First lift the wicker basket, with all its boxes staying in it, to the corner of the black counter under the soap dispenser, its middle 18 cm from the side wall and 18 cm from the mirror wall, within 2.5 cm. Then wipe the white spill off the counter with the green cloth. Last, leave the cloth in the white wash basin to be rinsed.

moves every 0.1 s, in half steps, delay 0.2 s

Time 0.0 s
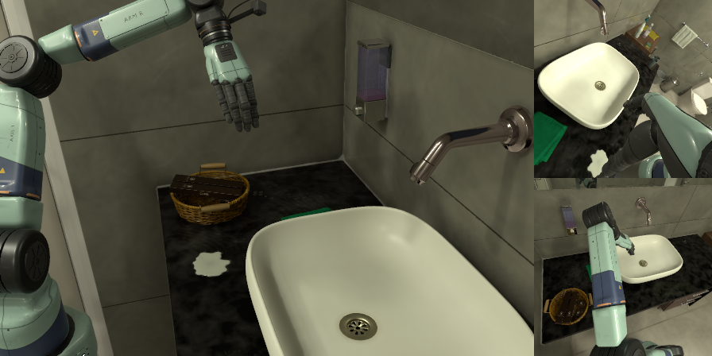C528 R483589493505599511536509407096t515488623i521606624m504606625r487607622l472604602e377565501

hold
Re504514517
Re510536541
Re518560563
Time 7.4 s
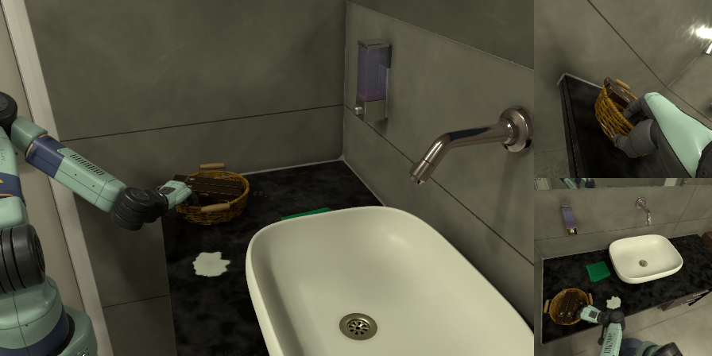C528 R434673541519586547533449580009t515533625i521559625m504555625r488551622l473555610e339597520

Rt500505500
Rt500507498i500497499m500499499
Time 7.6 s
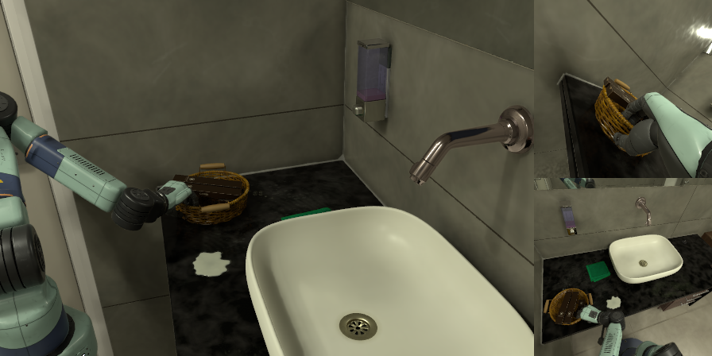C528 R434673541519586547533449580005t515536624i521560625m504552625r488551622l473553609e339597520

Rt502519492i499490496m500495497
Rt504530484i499484493m501492494l500498500
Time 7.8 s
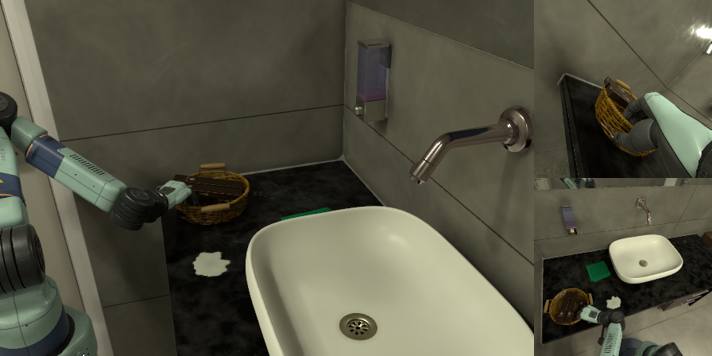C528 R434673541519586547533449580004t515537625i521561626m504552626r488551622l472554609e339597521

Rt503528486i499487494m501492495
Rt502522490i500488496m501492496r500499500l501498499
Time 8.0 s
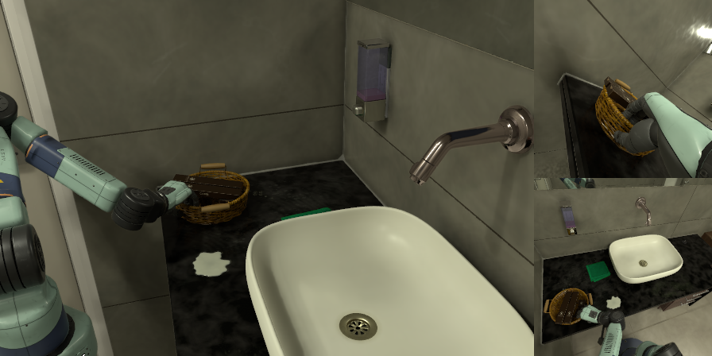C528 R434674541519586547533449580001t516539624i521558625m504551625r488551622l472554609e339597521

Rt501524489i500486495m500490496l501497499
Rt502527486i500484494m500489495
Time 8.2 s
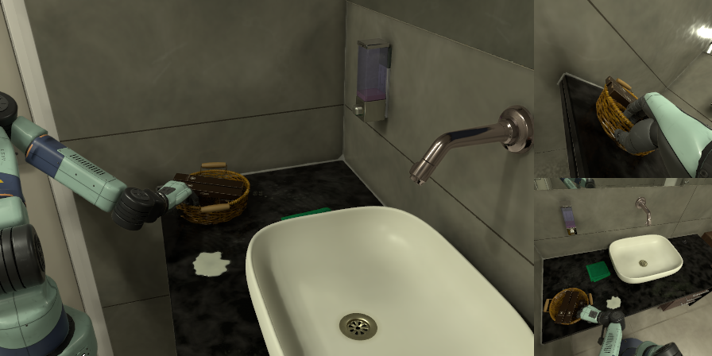C528 R434674541519586547533450580000t517541623i520558624m505552625r488551622l472553609e339597521

Rt501526487m500490495
Rt500520491i499488496m500493496
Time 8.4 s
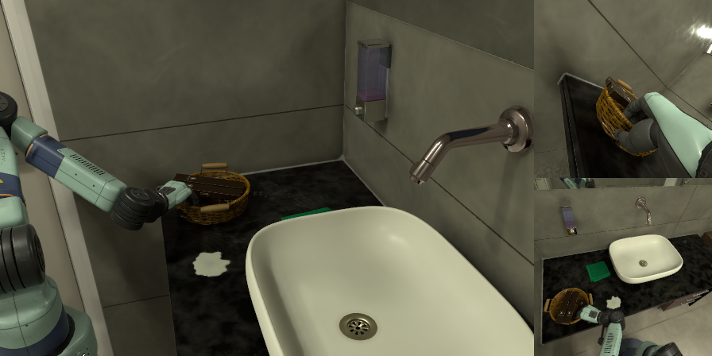C528 R434674541519586547533450580000t517541623i521558625m504551625r488550622l473553609e339597521

Rt499520491
hold
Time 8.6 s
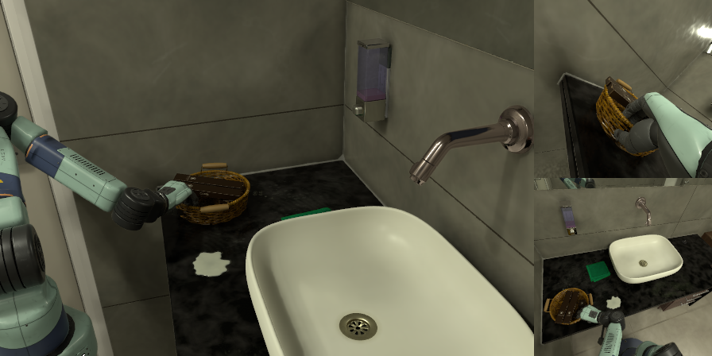C528 R434674541519586547533450580000t517541623i522558625m504550625r488550622l473552609e339597521

R500498500
R500488500
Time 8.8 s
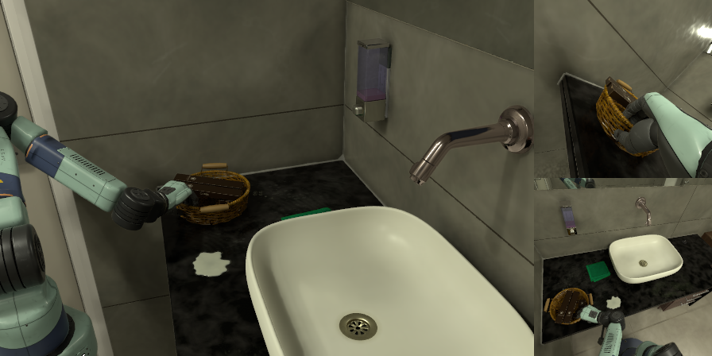C528 R434674541519586547533450580000t517540623i521558625m503550625r488550622l473552609e339597521

R503476499
R507460500
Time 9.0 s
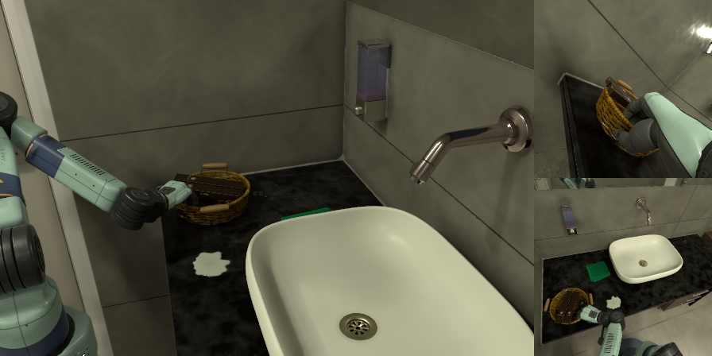C528 R434673541519586547533450580000t517540623i521558625m503550625r488550622l473552609e339597520

R513450501t499522490i499487495
R515450502
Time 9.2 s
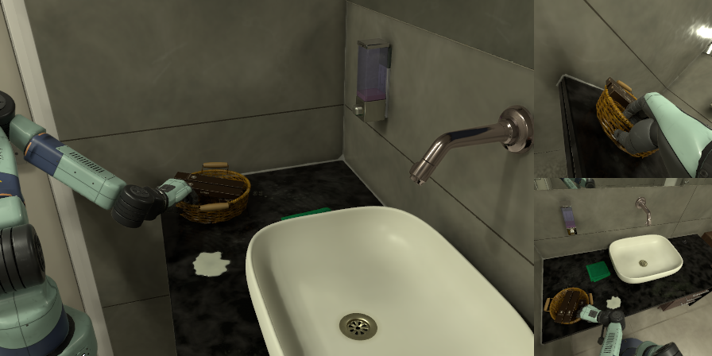C528 R434671541519586546533450580000t517540623i521558625m503550625r488550622l473552609e339596520

R515460502t499525489i499485494m501492496
R511476502t499528486i499484493m501491495l500498499
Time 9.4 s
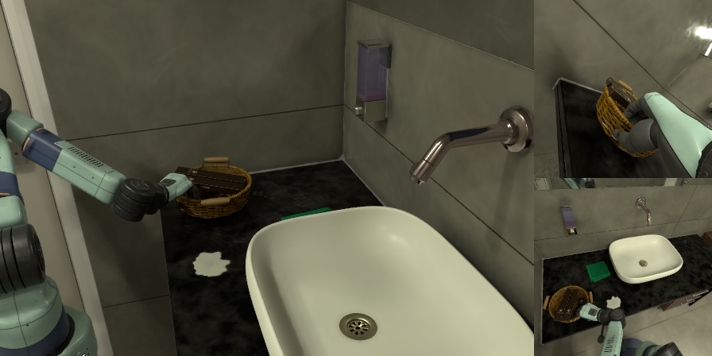C528 R436666542519586546534450580000t517540623i521558625m503550625r488550622l473552609e339592517

R506488501501500498500t500529485i500483493
R502496501
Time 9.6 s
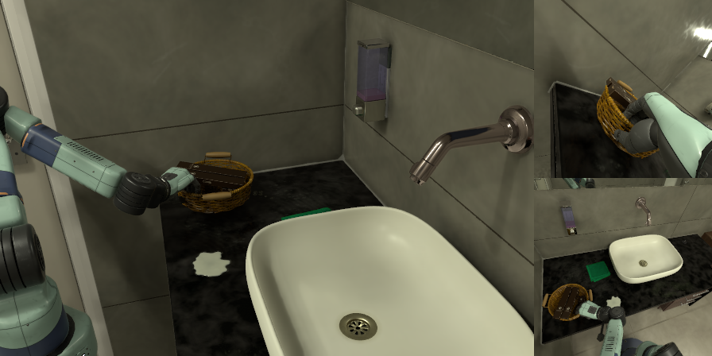C528 R436664542519587546533450580000t517540623i520558625m503550625r488550622l473552609e339591517

Rm503491495
hold
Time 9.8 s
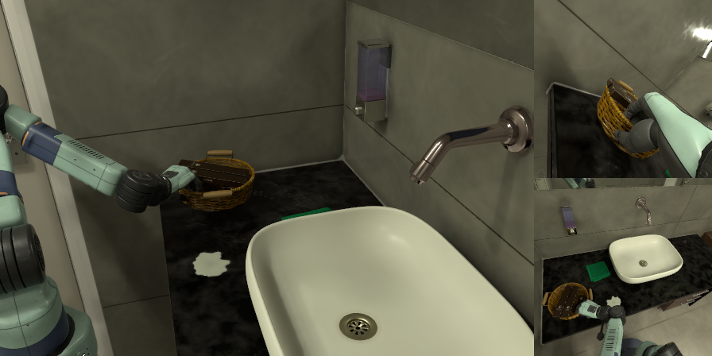C528 R437663542519586547533450580000t516540623i521558625m502550625r488550622l473551609e339590516

hold
R511496502t498529485
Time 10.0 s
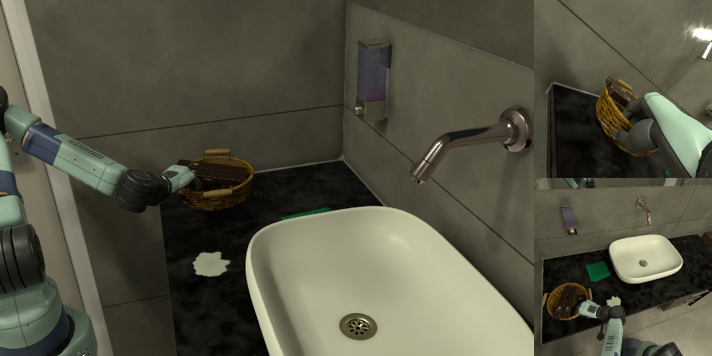C528 R437663542519586547533450580000t517540623i522558625m504550625r488550622l473552609e339591516

R523494505
R546490510
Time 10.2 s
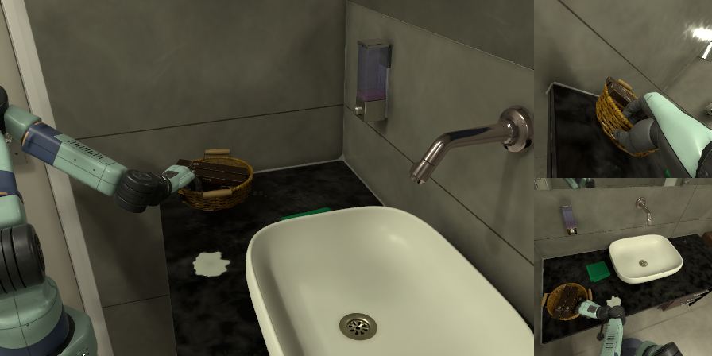C528 R437663542519586547533450580000t518540623i523558625m506550625r488550622l473552609e339591516

R564486514
R584484519501500498500
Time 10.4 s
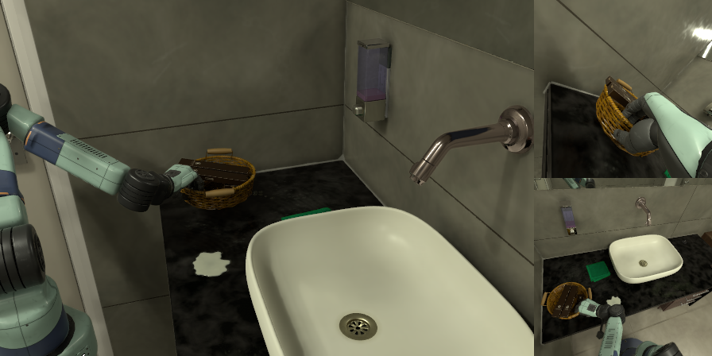C528 R439662542519586547533450580000t518540623i523558625m506550625r488550622l473552609e340591517

R600484522t497529486m499491495l501498499
R607488524
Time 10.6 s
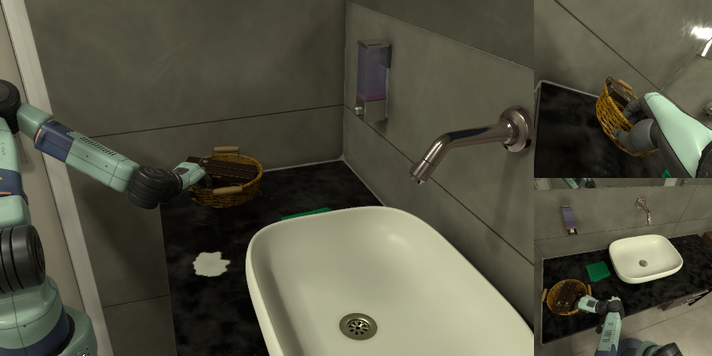C528 R445661544519586547533450580000t518540623i523558625m506550625r488550622l473552609e345591519

R612492525
R610498524
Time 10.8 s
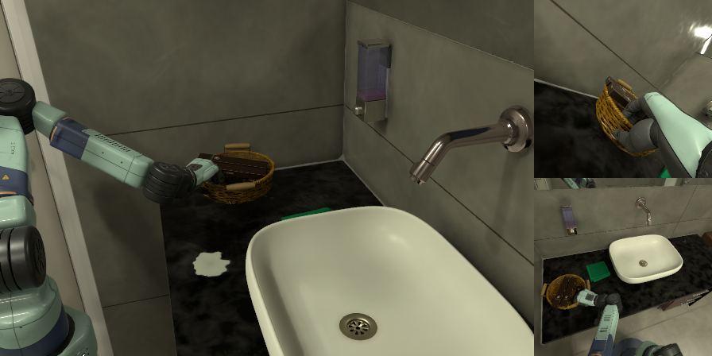C528 R454660546519586547533450580000t518540624i523558625m506550625r488550622l474552609e352592522

R612500525
R610502524499500497500
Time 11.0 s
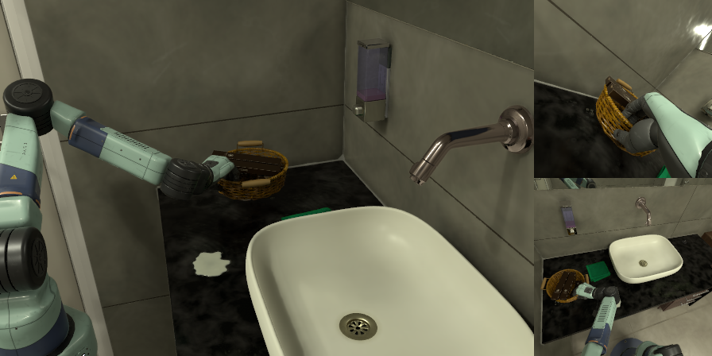C528 R464660548519586546533450580000t518540624i523558625m506550625r488550622l474552608e361593524

R610502524t496528485l500499500
R608506522
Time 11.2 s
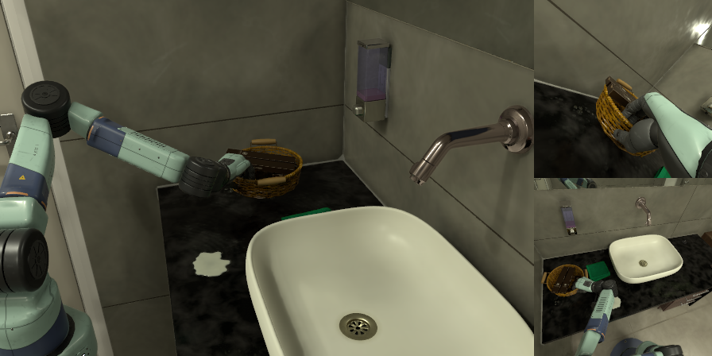C528 R473660550519586546533450580000t518540624i523558625m506550625r488550622l474552608e370595526

R602514521e593516494
R586528518e585506489
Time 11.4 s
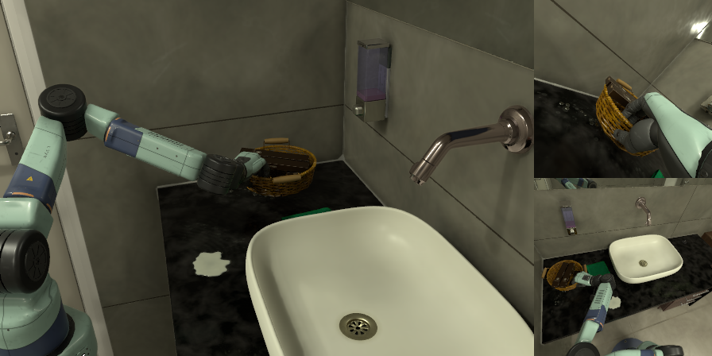C528 R483660552519587546533450580000t518540624i523558625m506550625r488550622l474552609e378598527

R566542515t496528486l501497499e570508489
R543552510e553510490
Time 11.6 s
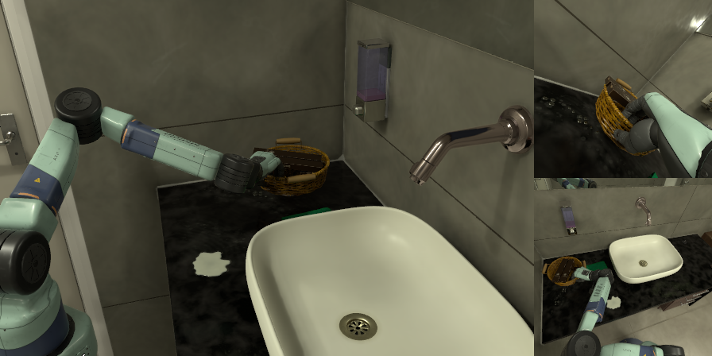C528 R492662554519587546533450580000t518540623i523558625m506550625r488550622l474553609e387600527

R526556507e541506490
R511548502e528502494
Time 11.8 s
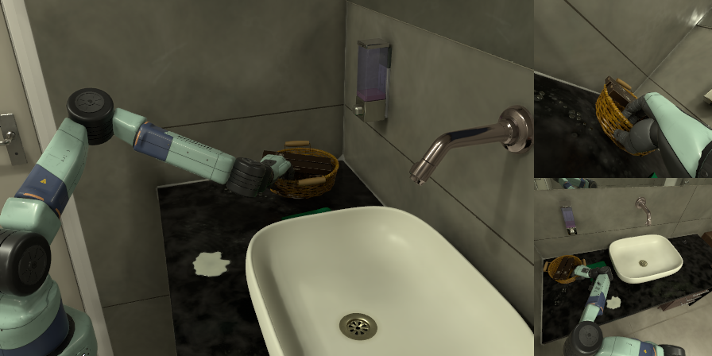C528 R498666555519587546533450580000t518540623i523558625m506550625r488550622l474552609e394600526

R503536502
R500520500
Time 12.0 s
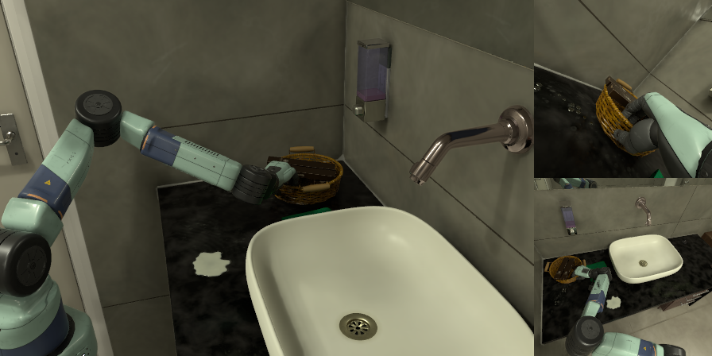C528 R500672556520587546533450580000t518540624i523558625m506550625r488550622l474552609e399601525

hold
hold
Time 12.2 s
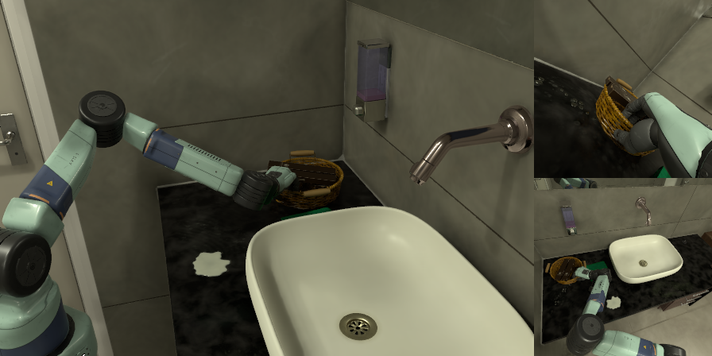C528 R500674556520587546533450580000t518540623i523558625m506550625r488550622l474552609e400602525

hold
R500500500
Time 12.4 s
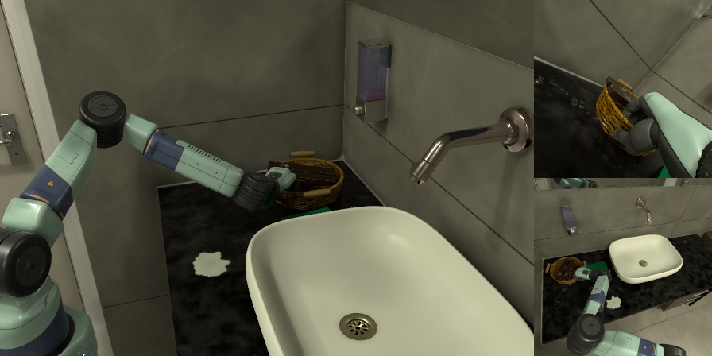C528 R500674556520586546533450580000t518540623i523558625m506550625r488550622l474552609e400602525

hold
hold
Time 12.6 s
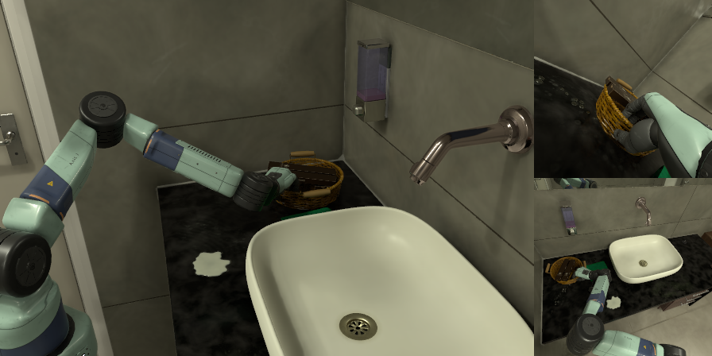C528 R500674556520586546533450580000t518540623i523558625m506550625r488550622l474552609e400602525

Rt495528486
hold
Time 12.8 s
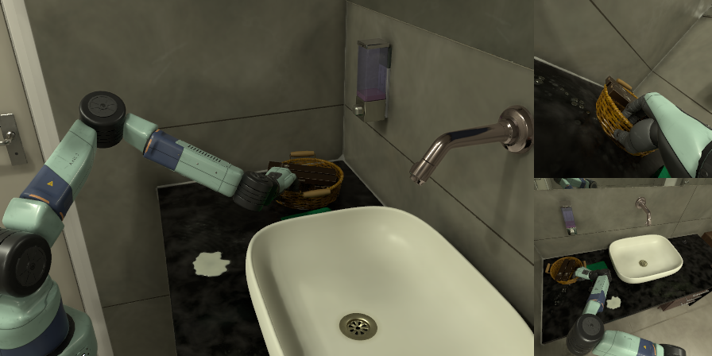C528 R500674556520587546533450580000t518540623i523558625m506550625r488550622l474552609e400602525

hold
hold
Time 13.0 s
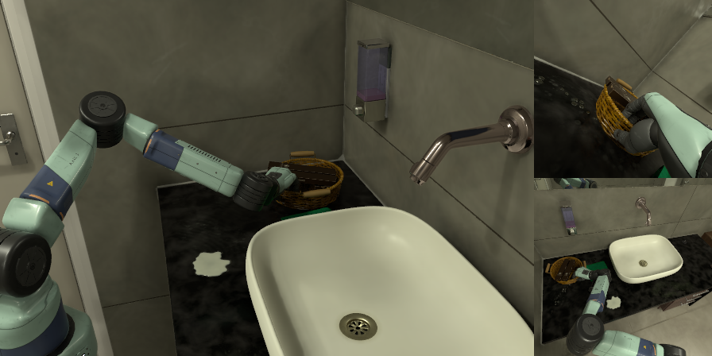C528 R500674556520587546533450580000t518540623i523558625m506550625r488550622l474552609e400602525

hold
R500500500500500500500t497520491i498488495m499493496l501498499
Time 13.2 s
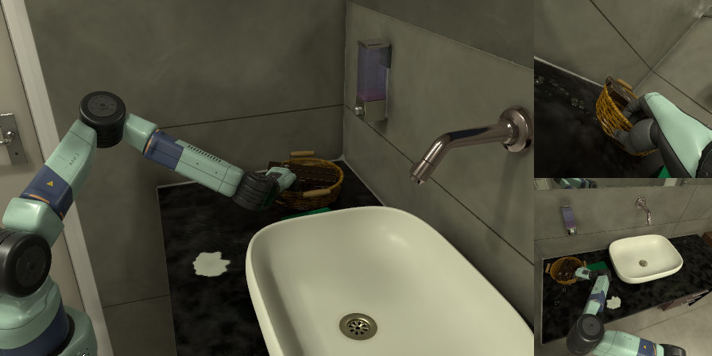C528 R500674556520587546533450580000t518540623i523558625m506550625r488550622l474552609e400602525

Rt498506498i499497499m500498499l500499500
Rt500499500i500501500m500501500r500501500l500501500
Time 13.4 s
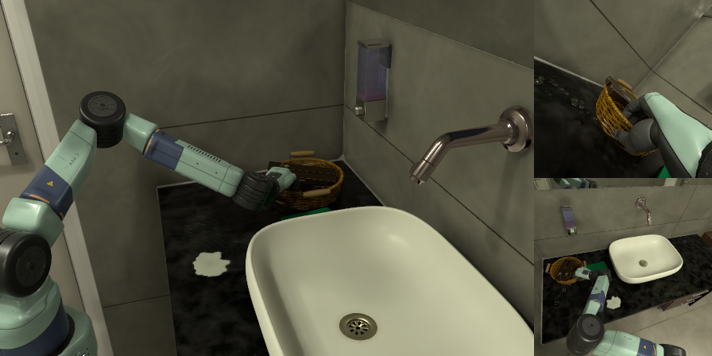C528 R500674556520587546533450580000t518540624i523558625m506550625r488550622l474552609e400602525

Rt500497500i501503500m501503500r500504500l500502500
Rt499495500i501505500m501507500r500507500l500505500
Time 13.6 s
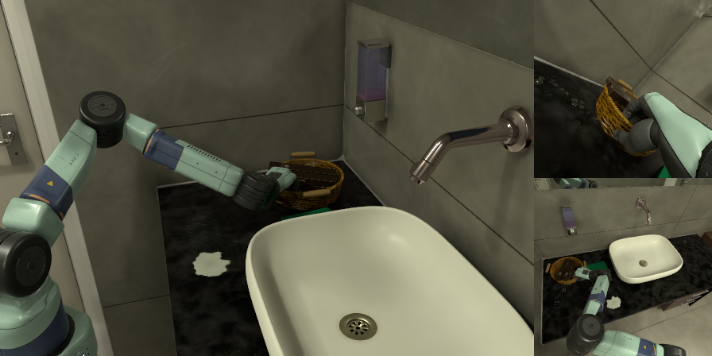C528 R500674556520587546533450580000t518540624i522559625m505551625r488550622l474552609e400602525

Rt498481500i500518500m501519500r500524501l499518500
Rt498469500i499525500m500527500r500532500l498529501
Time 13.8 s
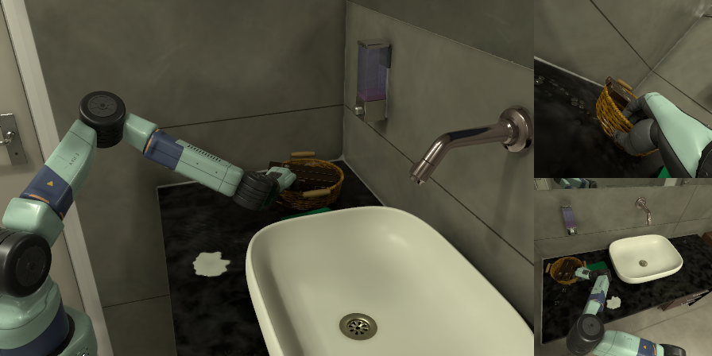C528 R500674556520587546533450580005t518537624i523561625m506554625r488553622l474554609e400602525

Rt498465500i498533500m499536500r500536499l498535498
Rt499476500i499519500m498526500l499524498
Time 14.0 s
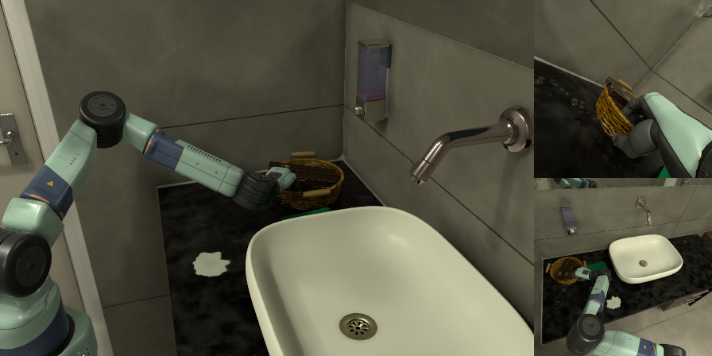C528 R500674556520587546533450580024t517528624i523571626m506564626r487566623l474564609e400602525

Ri499509499l501511498
Rl501503499
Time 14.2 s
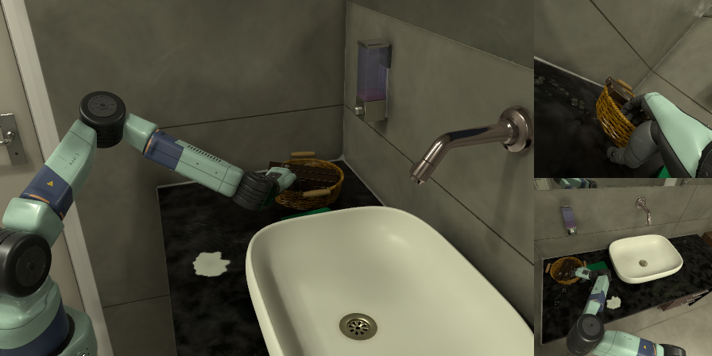C528 R500674556520587546533450580069t516505624i522592626m506586626r487589622l472588609e400602525

Rt499498500l500503499
hold
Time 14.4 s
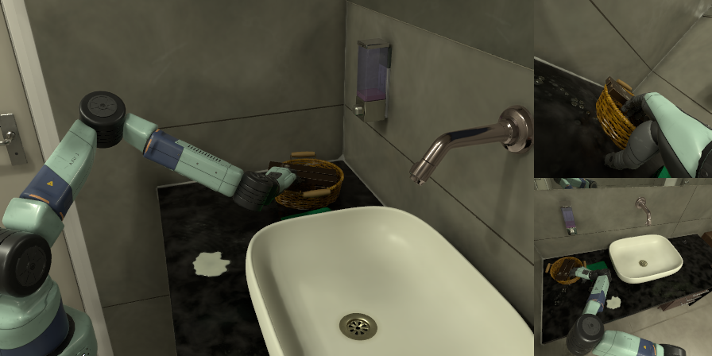C528 R500674556520587546533450580079t516500624i521595625m505594626r487595622l473594608e400602525

Rt499498500
R500498500
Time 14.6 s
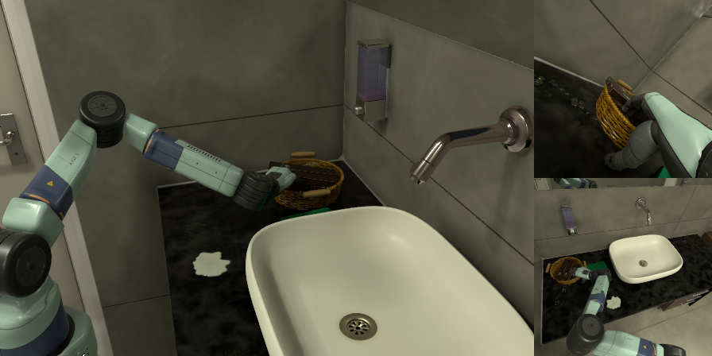C528 R500674556520587546533450580080t516500625i521595625m504595626r487595621l473594607e400602525

R499488497499502502500t499497499
R496472495499504502500
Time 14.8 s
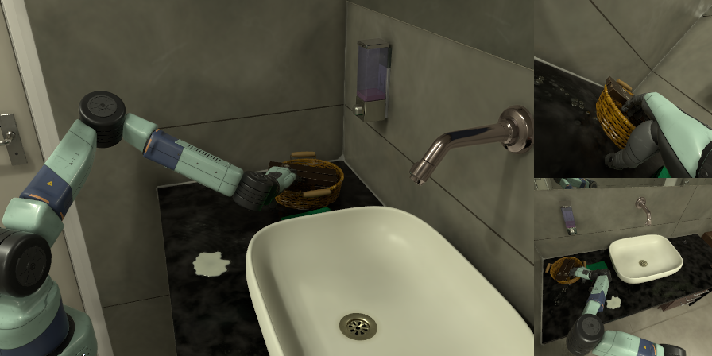C528 R500674556520587546533450580080t515500625i521595625m504595626r487595621l472596607e400602525

R490444489499506502500t500499500
R488422485498508503500t500501500
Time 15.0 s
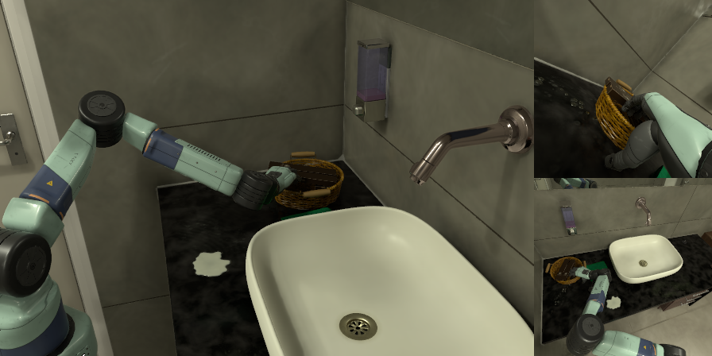C528 R500673556520587545533450580082t515498624i521595625m504595626r487595621l472596606e399602525

R494406475494516506500
R502410466489524510500
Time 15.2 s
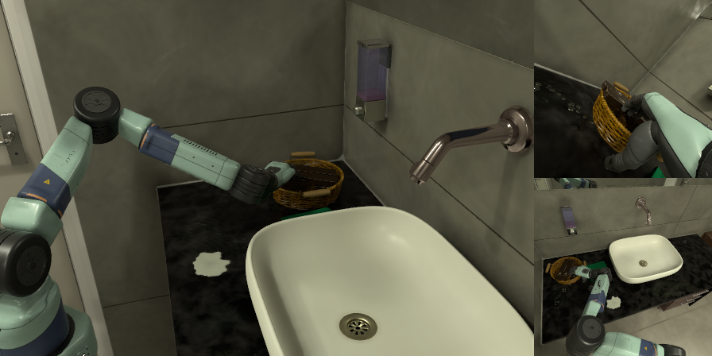C528 R499668555520587545535451580082t515497624i521595625m504595626r487595621l472596606e398599524

R515432457487530513500
R524460454486534515500
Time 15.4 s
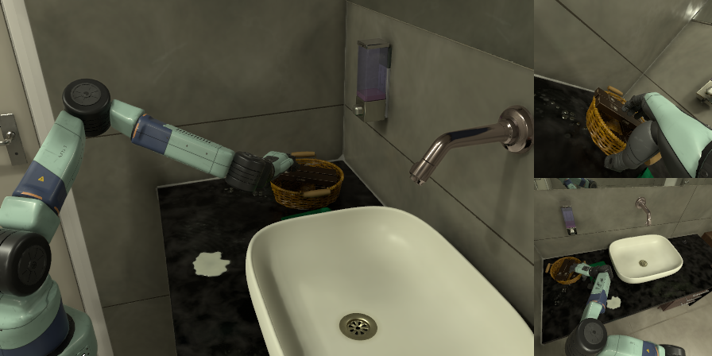C528 R498660553521588542540453579081t515499624i521595625m504595626r487595621l472596606e394594523

R533484454486536515500
R535494456486538515500
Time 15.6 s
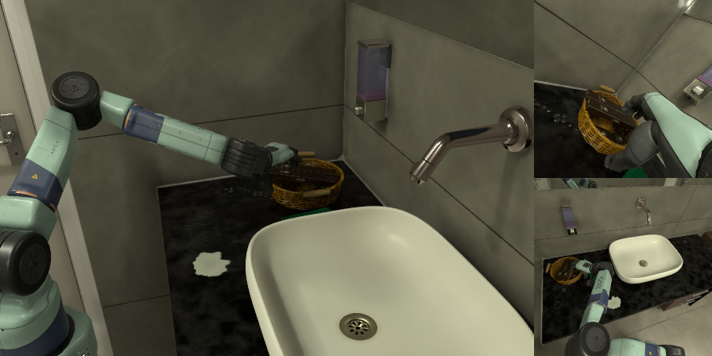C528 R500654549520591537549458576081t515499624i521595625m504595626r487595621l472596606e390589521

R536500457486536515500
R537500455486536515500
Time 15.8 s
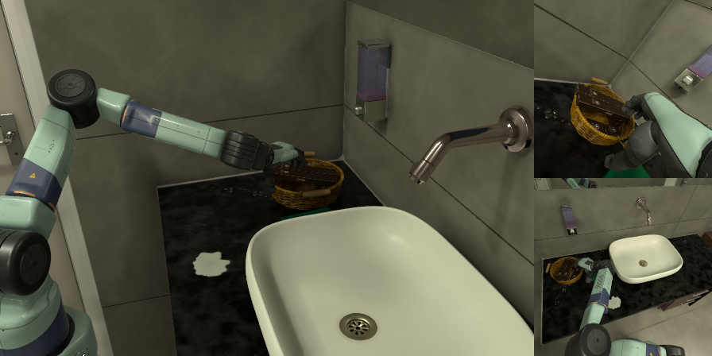C528 R503653544520593531559464572081t515499624i521595625m504595626r487595621l472596606e389588520

R537502455486536515500
R538500453486538515500
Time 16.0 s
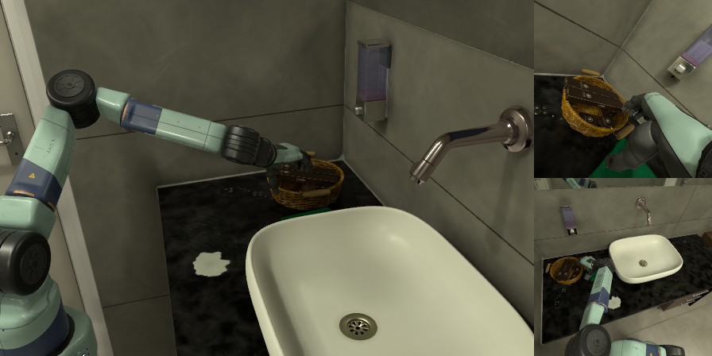C528 R506653540518595525568469566081t515499624i521595625m504595626r487595621l472596606e389588520

R537504455486538515500
R538510453484538514500
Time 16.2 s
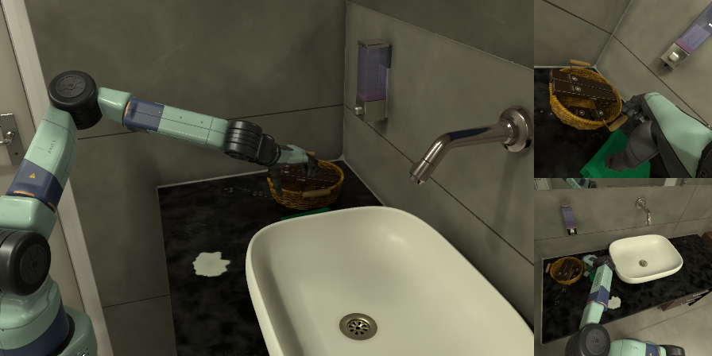C528 R509653536516597519577475559081t515499624i521595625m504595626r487595621l472596606e389589521

R537526455483536516500
R535542458486534515500
